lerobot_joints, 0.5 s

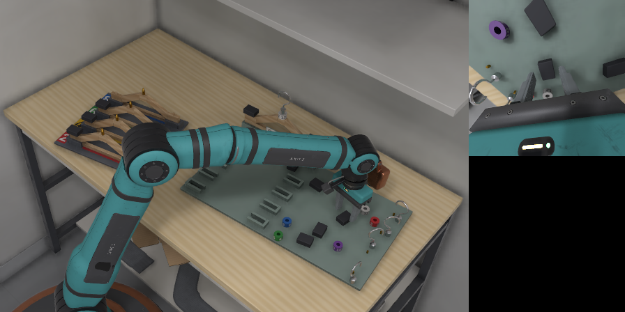R joints 48 18 88 0 73 -24, 576 -575 49, 0 0 -100, 40 91 0, 47. Camera -612 -798 1376, 65 32 -69, 46 -89 3
{"j1.pos": 48.2, "j2.pos": 18.5, "j3.pos": 88.1, "j4.pos": 0.1, "j5.pos": 73.3, "j6.pos": -24.3, "grip.pos": 43}

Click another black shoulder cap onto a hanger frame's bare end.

{"j1.pos": 48.0, "j2.pos": 18.9, "j3.pos": 90.1, "j4.pos": 0.1, "j5.pos": 70.9, "j6.pos": -24.2, "grip.pos": 43}
